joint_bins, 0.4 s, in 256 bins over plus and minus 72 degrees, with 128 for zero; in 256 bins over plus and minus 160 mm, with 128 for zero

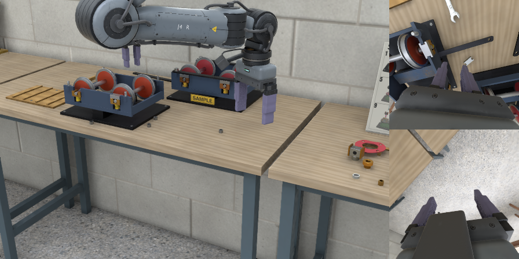R joints -50 1 -1 137 2 -87 -1, 160 -246 210, 0 0 -100, 0 -100 0, 94. L joints 41 87 -100 96 -31 -8 9, 214 557 139, 0 0 -100, 100 6 0, 34. Torso joints 698. Base. Camera -554 -1121 638, 49 78 -39, 85 -53 0

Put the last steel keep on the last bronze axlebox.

128 128 128 128 128 128 128 255 142 114 116 116 126 131 105 92 128 128 128 128
